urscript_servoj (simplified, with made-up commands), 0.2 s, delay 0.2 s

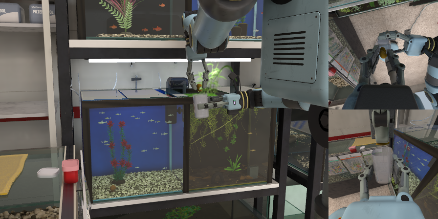R joints 42 -8 41 79 -70 86, 629 66 155, 22 97 -12, 97 -22 -4, 43. L joints 68 -15 38 1 -109 1, 632 65 224, -7 -10 -99, -22 -97 11, 22. Torso joints 538. Camera -473 493 351, 95 -26 -18, -26 -97 0
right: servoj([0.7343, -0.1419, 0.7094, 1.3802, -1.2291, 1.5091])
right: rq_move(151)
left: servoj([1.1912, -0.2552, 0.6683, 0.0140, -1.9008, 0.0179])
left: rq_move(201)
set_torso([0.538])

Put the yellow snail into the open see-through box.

right: rq_move(181)
left: servoj([1.1676, -0.2577, 0.6595, 0.0073, -1.8721, 0.0160])
left: rq_move(174)
